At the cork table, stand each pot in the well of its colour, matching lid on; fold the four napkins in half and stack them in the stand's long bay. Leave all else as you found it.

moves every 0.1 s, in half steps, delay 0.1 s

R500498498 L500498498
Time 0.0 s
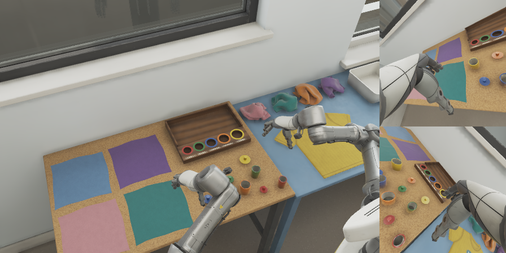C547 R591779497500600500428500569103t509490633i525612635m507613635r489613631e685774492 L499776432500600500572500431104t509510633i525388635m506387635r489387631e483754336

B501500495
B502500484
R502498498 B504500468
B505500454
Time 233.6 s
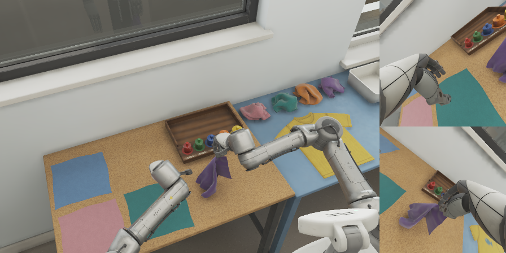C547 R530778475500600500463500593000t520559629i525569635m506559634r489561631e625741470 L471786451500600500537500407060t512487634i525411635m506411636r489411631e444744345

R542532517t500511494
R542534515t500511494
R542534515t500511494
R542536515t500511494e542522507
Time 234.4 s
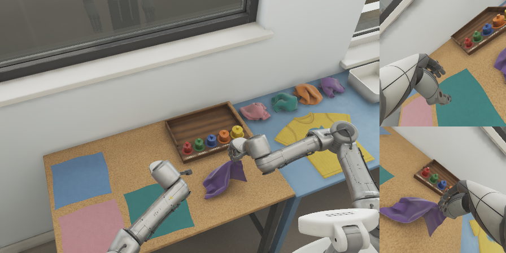C547 R547793482500600500463500593000t520559629i525569635m506559634r489561631e644751474 L471786451500600500537500407060t512487634i525411635m506411636r489411631e444744345

R540536515t500511494
R540536515t500511494
R540536515t500511494
R542536515t500511494
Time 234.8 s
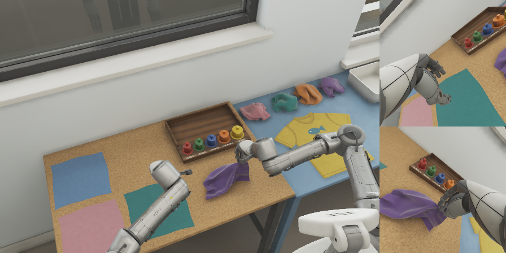C547 R556802485500600500463500593000t520559629i525569635m506559634r489561631e653756474 L471786451500600500537500407060t512487634i525411635m506411636r489411631e444744345

R540536513t500511494
R540538513t500511494
R540538515t500511494
R538538513t500511494
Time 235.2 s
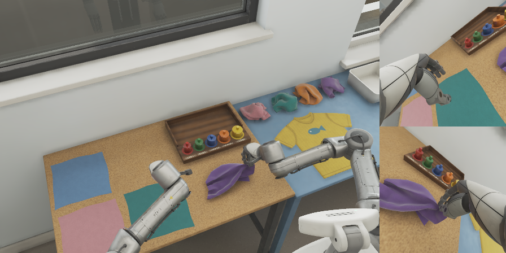C547 R564810489500600500463500593000t520559629i525569635m506559634r489561631e662762473 L471786451500600500537500407060t512487634i525411635m506411636r489411631e444744345

R538538513t500511494
R538538513t500511494e536516491
R538536515t500511494e534514491
R536528513t500511494e536516489
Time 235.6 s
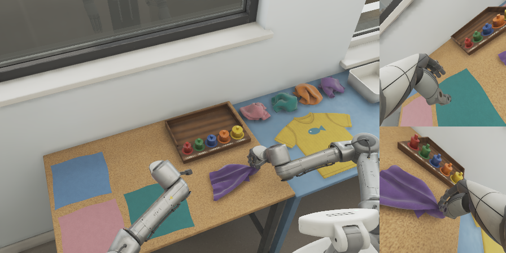C547 R572819492500600500463500593000t520559629i525569635m506559634r489561631e671766471 L471786451500600500537500407060t512487634i525411635m506411636r489411631e444744345

R534522511t500511494e534512489
R528514509t500511494e526506491
R520510508t500511494e514504496
R512504506t500511494
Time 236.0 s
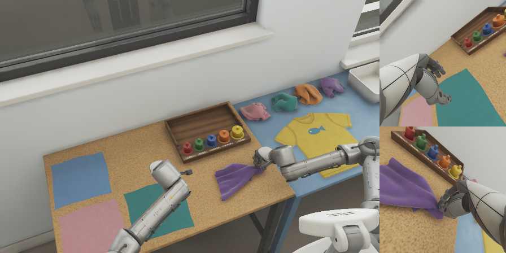C547 R578823494500600500463500593000t520559629i525569635m506559634r489561631e678768469 L472786451500600500537500407060t512487634i525411635m506411636r489411631e444744345

Rt500511494
R504498498t500511494
Rt500511494
Rt500511494
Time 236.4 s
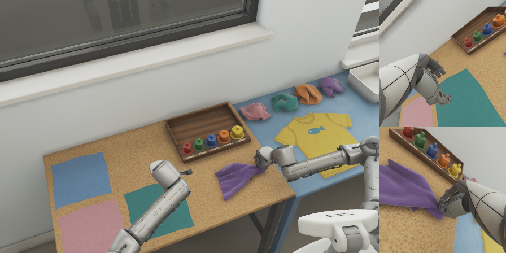C547 R580824495500600500463500593000t520559629i525569635m506559634r489561631e679768469 L471786451500600500537500407060t512487634i525411635m506411636r489411631e444745345

Rt500511494
Rt500511494
R500498500t500511494
R498498500t500511494
Rt500511494
Rt500511494
Rt500511494
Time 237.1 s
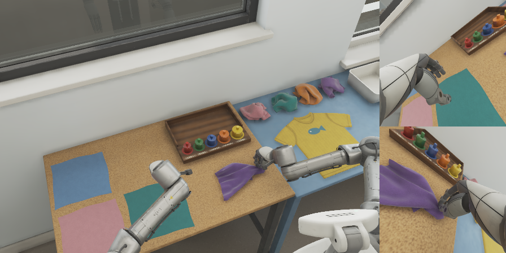C547 R579824495500600500463500593000t520559629i525569635m506559634r489561631e679768469 L471786451500600500537500407060t512487634i525411635m506411636r489411631e444745345

Rt500511494
Rt500511494 L504500500
R502498498t500511494 L506502502502504500500
Rt500511494 L510508506502508500500
Rt500511494 L514512508504510500500
Rt500511494 L518516512504514500500
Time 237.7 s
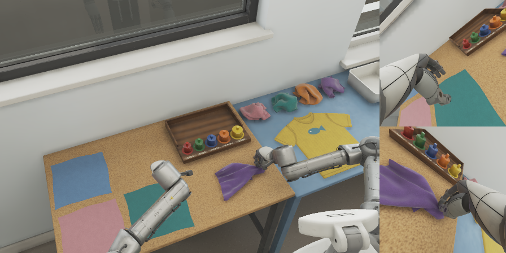C547 R579824495500600500463500593000t520559629i525569635m506559634r489561631e679768469 L473787452500600501533501406060t512487634i525411635m506411636r489411631e444745345

Rt500511494 L522520515506518500500
Rt500511494 L526524517506520500500
Rt500511494 L528526517506520500500
Rt500511494 L526526519508522500500
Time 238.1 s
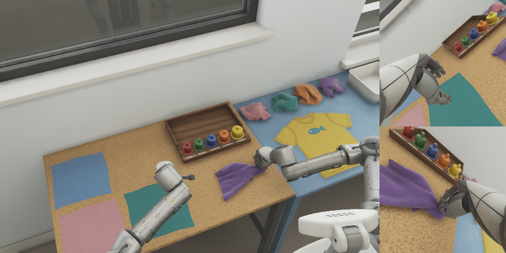C547 R579824495500600500463500593000t520559629i525569635m506559634r489561631e679768469 L478792456501600505521505402060t512487634i525411635m506411636r489411631e443749347

Rt500511494 L526526519508522500500
Rt500511494 L528526519508522498500
Rt500511494 L528526519508522498500
Rt500511494 L528526519508522500500e500518516
